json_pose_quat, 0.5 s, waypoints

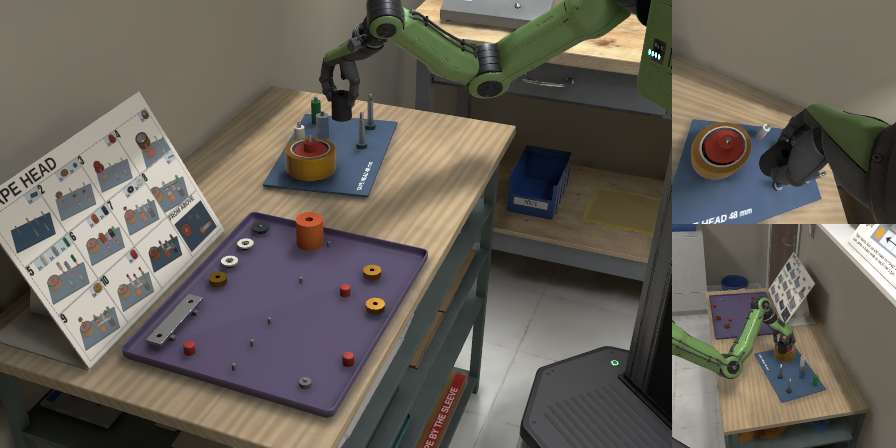R 533 -452 154, 0 0 -100, 36 -93 0, 34, tips 15 22 124, 24 71 125, 6 71 125, -10 43 56. Base. Camera 1199 1095 918, -33 -78 -54, -92 40 -2
{"arm": {"position": [0.533, -0.452, 0.154], "rotation": [0.001, -0.983, -0.183, 0.002], "gripper": 0.034, "thumb": [0.015, 0.022, 0.124], "index": [0.024, 0.071, 0.125], "middle": [0.006, 0.071, 0.125], "ring": [-0.010, 0.043, 0.056]}, "base": [0.000, 0.000, 0.000]}

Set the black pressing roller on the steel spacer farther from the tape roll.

{"arm": {"position": [0.531, -0.454, 0.154], "rotation": [0.001, -0.983, -0.183, 0.001], "gripper": 0.019, "thumb": [0.017, 0.045, 0.118], "index": [0.023, 0.059, 0.122], "middle": [0.006, 0.061, 0.121]}, "base": [0.000, 0.000, -0.211]}
